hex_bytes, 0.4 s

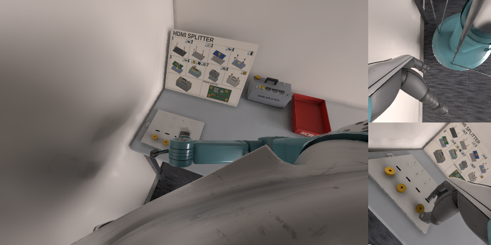R -5 577 257, 0 100 0, 17 0 98, 21, tips 15 22 124, 16 72 125, 7 43 74. L -208 836 -229, 31 70 -64, 28 -71 -65, 96, tips 15 12 123, 21 -106 124, 4 -106 125. Base. Head -26 57. Camera 1480, 0 84 54, 100 0 0

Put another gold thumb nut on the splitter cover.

80C7F5934800800800C77800800800800800800800800800800800800800800800000800800800800800800800800800800800800800800
